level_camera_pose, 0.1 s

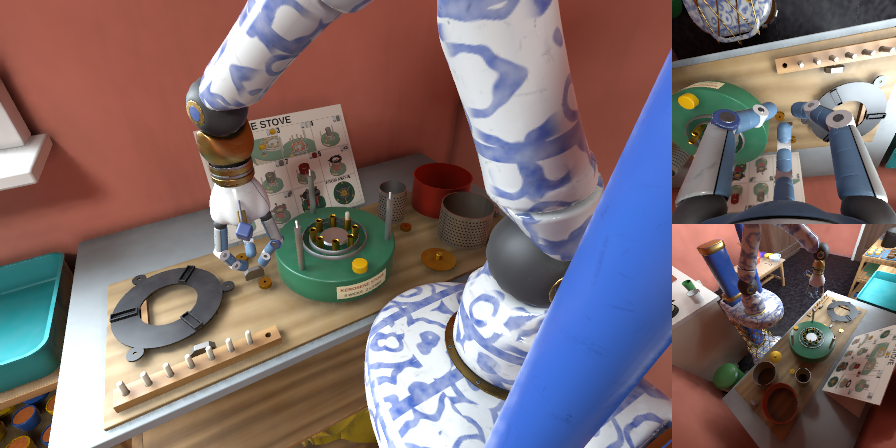R -152 386 451, 0 100 0, -98 0 22, 20, tips 0 -18 147, 16 9 146, -16 9 147. Base. Camera 1366, -2 58 81, 100 3 0
R462596363500600500402500522020t500500500i500500500m500500500 B500500500

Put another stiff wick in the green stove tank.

R458607356500600500400500502021t500501500m499500500
